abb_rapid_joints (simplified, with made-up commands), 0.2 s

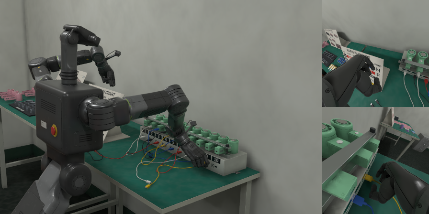R joints 98 5 -138 71 -101 74 -12, 586 -165 22, 34 1 -94, 2 -100 0, 13, tips 17 27 107, 17 67 107, 7 43 74, -10 40 66, -21 39 59. L joints 136 75 -116 106 -103 83 -96, 473 427 321, 14 -26 -96, -65 -75 10, 13, tips 17 -27 107, 17 -67 108, 7 -43 74, -10 -40 66, -22 -40 59. Torso joints 298. Base. Camera -710 -1482 776, 60 76 -25, 79 -62 1
T_ROB_R: MoveAbsJ [98.0,5.2,-138.3,71.2,-101.0,74.2,-12.0], v10, fine, tool0;
T_ROB_R: g_MoveTo 13.1;
T_ROB_R: Set_thumb [17.1,27.1,106.6];
T_ROB_R: Set_index [17.2,67.1,107.4];
T_ROB_R: Set_middle [6.7,43.3,74.2];
T_ROB_R: Set_ring [-9.8,39.8,66.2];
T_ROB_R: Set_little [-21.2,39.0,59.4];
T_ROB_L: MoveAbsJ [136.4,75.0,-116.5,105.7,-103.2,82.9,-96.4], v10, fine, tool0;
T_ROB_L: g_MoveTo 13.4;
T_ROB_L: Set_thumb [16.8,-26.9,106.6];
T_ROB_L: Set_index [17.1,-67.5,107.9];
T_ROB_L: Set_middle [6.5,-43.2,74.3];
T_ROB_L: Set_ring [-9.9,-40.1,65.9];
T_ROB_L: Set_little [-21.6,-39.5,59.1];
Set_torso [297.6];
Set_base [0.0,0.0,0.0];

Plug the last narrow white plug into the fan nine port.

T_ROB_R: MoveAbsJ [99.7,6.0,-137.9,73.9,-100.8,75.0,-11.3], v60, fine, tool0;
T_ROB_R: g_MoveTo 12.0;
T_ROB_R: Set_thumb [17.1,28.1,106.6];
T_ROB_R: Set_index [17.2,65.1,107.4];
T_ROB_R: Set_middle [6.6,43.3,74.4];
T_ROB_R: Set_ring [-9.8,39.7,65.7];
T_ROB_R: Set_little [-20.9,38.9,59.5];
T_ROB_L: g_MoveTo 13.5;
T_ROB_L: Set_thumb [16.4,-26.9,106.5];
T_ROB_L: Set_index [16.9,-67.4,107.8];
T_ROB_L: Set_middle [6.5,-43.5,73.9];
T_ROB_L: Set_ring [-10.0,-40.0,65.7];
T_ROB_L: Set_little [-21.3,-39.5,58.8];
Set_base [0.3,0.0,0.0];
